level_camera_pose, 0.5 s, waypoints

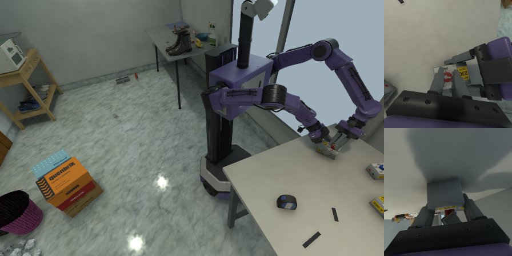R 638 792 641, 53 67 -52, 70 0 71, 64. L 648 758 627, -46 86 -22, -42 1 91, 23. Base. Camera 831, -6 67 74, 100 9 0
R660698410553567448570500571064 L662690407454586478458501591023 B500500500

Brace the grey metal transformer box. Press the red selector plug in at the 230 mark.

R660699410553567448570500571054 L662689407455587479458500591000
